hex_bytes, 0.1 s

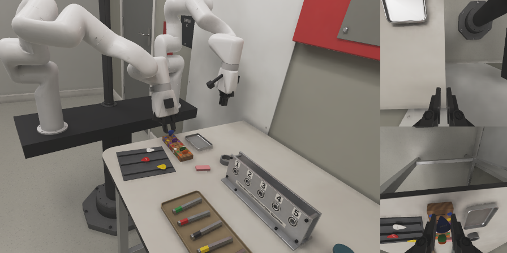R -35 476 892, 26 93 -25, 86 -11 49, 25. L 205 398 1062, 0 100 0, -51 0 86, 10. Camera 537, 5 46 88, 99 -11 0

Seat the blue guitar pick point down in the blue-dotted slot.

809801814800800800CF98037FE800800800800E33
